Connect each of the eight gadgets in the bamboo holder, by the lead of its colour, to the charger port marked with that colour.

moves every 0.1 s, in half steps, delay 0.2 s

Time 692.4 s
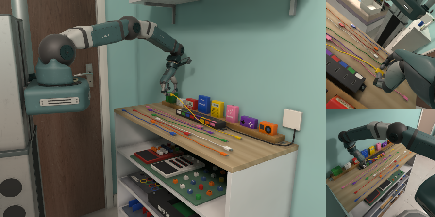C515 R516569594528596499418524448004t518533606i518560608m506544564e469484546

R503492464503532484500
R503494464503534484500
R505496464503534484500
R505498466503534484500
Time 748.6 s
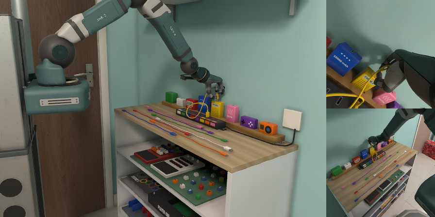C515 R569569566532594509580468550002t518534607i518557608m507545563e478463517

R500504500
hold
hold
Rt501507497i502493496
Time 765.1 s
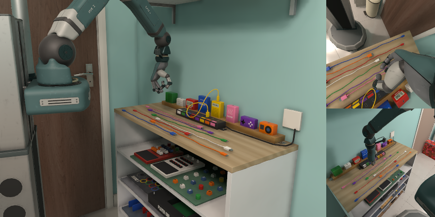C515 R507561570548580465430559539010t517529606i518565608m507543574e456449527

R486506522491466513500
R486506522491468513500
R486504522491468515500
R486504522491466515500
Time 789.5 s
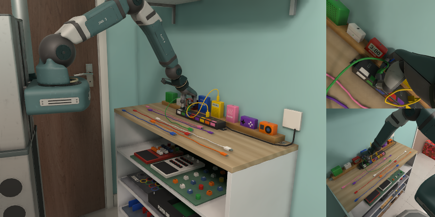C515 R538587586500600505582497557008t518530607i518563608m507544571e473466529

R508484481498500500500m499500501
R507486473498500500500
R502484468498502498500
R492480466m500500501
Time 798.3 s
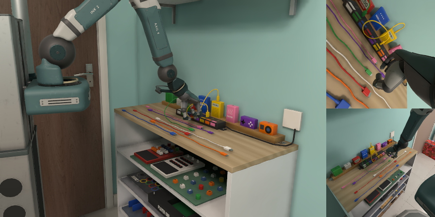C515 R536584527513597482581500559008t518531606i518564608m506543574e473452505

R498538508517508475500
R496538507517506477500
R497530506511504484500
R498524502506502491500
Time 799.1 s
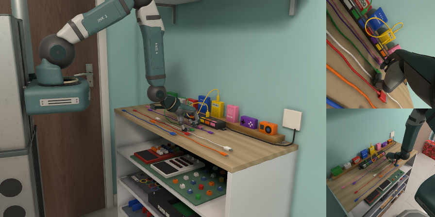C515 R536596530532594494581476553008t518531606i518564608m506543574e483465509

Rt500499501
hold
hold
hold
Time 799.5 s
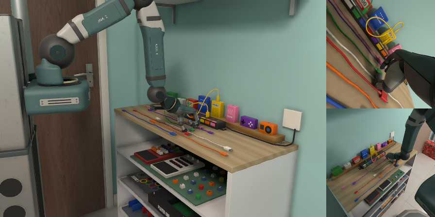C515 R536596530532595494581476553007t518531606i518564608m506543574e483465509

hold
Rt500504501i501495500
hold
Rt500504500
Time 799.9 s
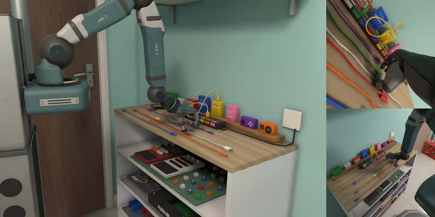C515 R536596530532595494581476553007t518531606i518564608m506543574e483465509

Rt500503500i500495500
Ri500495500
Rt501498500i500499500
Rt501502499i501496498m500500499
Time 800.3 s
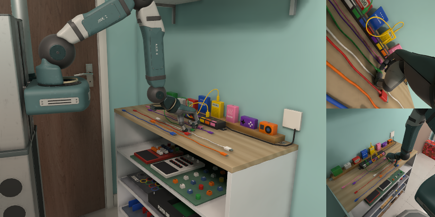C515 R536596530532595494581476553001t517535607i518559608m506543574e483465509

Rt501504497i501494496m500500497
Rt501505498
Rt501506497i501493496m500500497
Rm500500497
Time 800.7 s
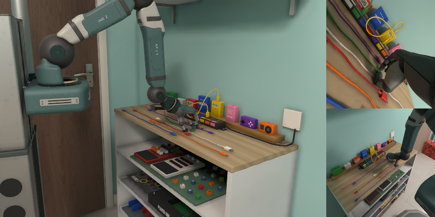C515 R536596530532595494581476553002t517534606i518558608m506543572e484466509

Rt501507497i501492496m500500497
Rm500500497
hold
R500496500i502492496m500500497
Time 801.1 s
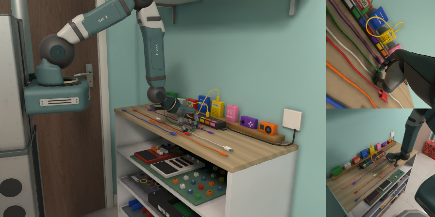C515 R536596530532594494581476553001t517534606i518558608m506543568e483466509

R500488500
R500482500m500500497
R500482500
R500488500
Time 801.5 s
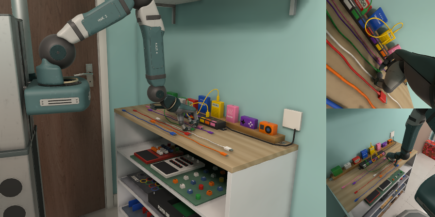C515 R536594530532595494581476553001t517534606i519557608m506543565e482464509

Rm500501498
hold
hold
R506456499500500502500
R520418500499502504500
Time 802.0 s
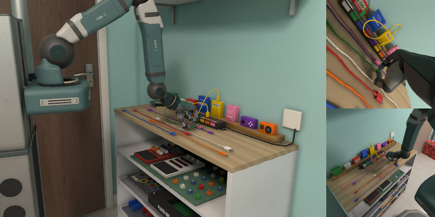C515 R536593530532594494581476553002t517534606i519557608m506544563e481462509

R551424500498504512500
R586454500494508519500
R606478502493508523500
R604490502495508524500
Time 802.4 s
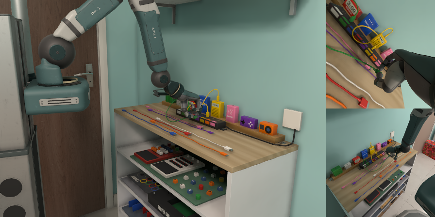C515 R543580530526596492584481551002t517534606i519557608m506544563e474453504

R588504499496508520500
R567520499497506516500
R539532499498502510500
R516536499
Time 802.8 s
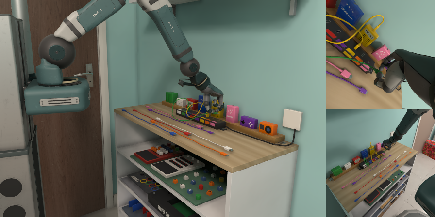C515 R563579530510599487588497547002t517534606i519557608m506544563e481460504

R502536498
R500532500
R500526500
R500518500
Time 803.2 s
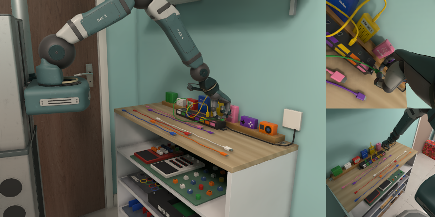C515 R566586530507599486589500546002t517534606i519557608m506544563e485466505

R498510500
hold
R498502500500500500500
hold
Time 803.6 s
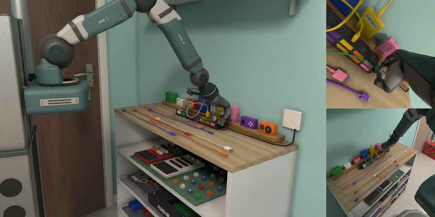C515 R566589530507599487589500546002t517534606i519557608m506544563e486468505

hold
R500506500
R500510500i500494497m500501500
R500510500t501506497i500495497
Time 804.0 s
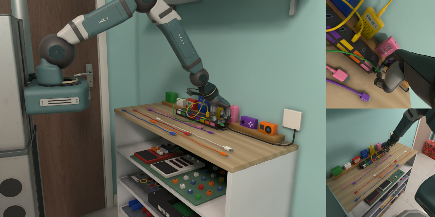C515 R566590530507599487589500546002t517534606i519557608m506544563e486468505

R500510500
R500508500t502505498
R500508500i501496498
R500508500
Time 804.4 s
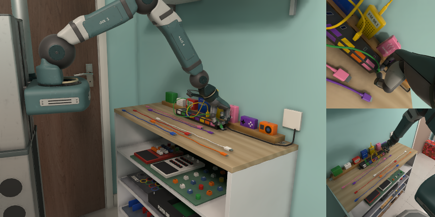C515 R566592530507599487589500546002t517534606i518557608m506545563e487469505

Rt501504498
R498506500
Rm500499501
hold
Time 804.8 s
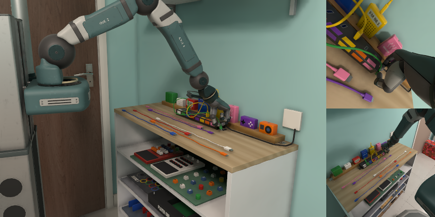C515 R566592530507599487589500546002t517534606i519557608m506545563e487470506

hold
R500506500i500497499m500500501
R498508500t501503499
R498510502m500500502
hold
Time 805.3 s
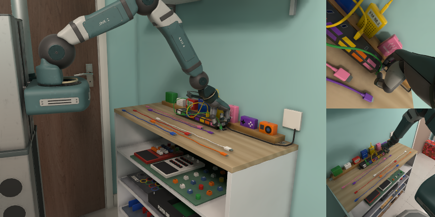C515 R566593530507599487589500546001t517534606i518557608m506544564e487470506

R498508502m500500502
R498508502
R498508502t503502500m500500502
R498508502
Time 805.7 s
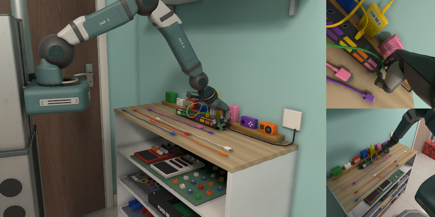C515 R566593531507599487589499546002t516535606i518558608m506544566e488470506

R497508504
hold
R500502500500500500500t501503499
hold
hold
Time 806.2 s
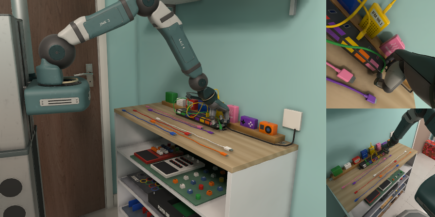C515 R566594531507599487589500546002t517534606i518558608m506544567e488471506

hold
hold
Rt501505498i501494497m500500501
R500500498t502509496i502491495m500499500
R501496496t502512494i502488493m500500498
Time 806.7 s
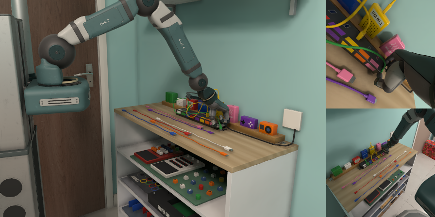C515 R566594531507599487589500546002t517534606i518558608m506544567e488471506

R503492494m500500497
R503484494m500500497
R503474494m500501498
R501462496500500500500m500501498
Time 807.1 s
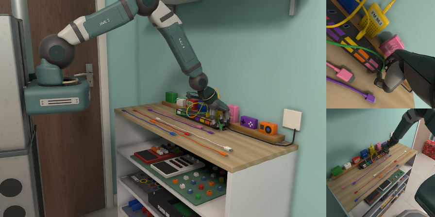C515 R566593531507599487589500546002t517534606i518557608m506544565e487470506

R500452498
R500436502
R496424501
R474422495
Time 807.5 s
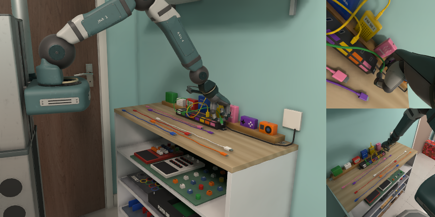C515 R566584530507599487589500546002t517534606i518557608m506545563e483463504

R450428486
R425442479
R410458482502500500500
R405470506504498499500
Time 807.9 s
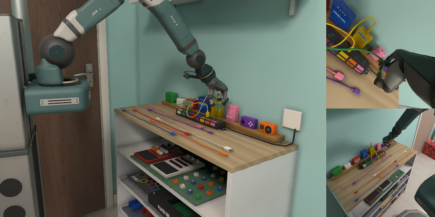C515 R559568528508599487589499546002t517534606i518557608m506545563e471449501

R406480533509496498500
R417488559513496496500
R430494578515494495500
R438500590517492495500
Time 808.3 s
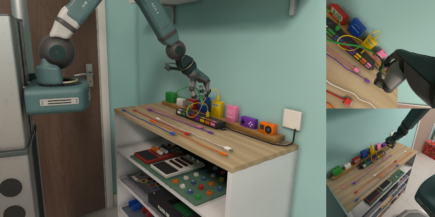C515 R539562531510599492588495547002t517534606i518557608m506545563e459440501

R441502594517492495500
R441502594519490498500
R439500594519490498500
R441500594518490500500
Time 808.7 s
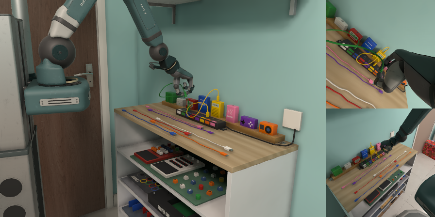C515 R526562550514599505585486551002t517534606i518557608m506545563e454439507

R441500594520490500500
R441500594520490500500
R439502592520490502500
R439502592520490502500
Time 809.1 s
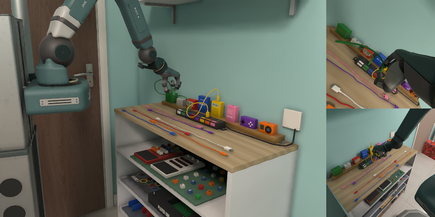C515 R514562570514597519581477555002t517534606i518557608m506545563e452441515

R441500592522490502500
R439500592522490504500
R441500592519490506500
R447500596519490506500
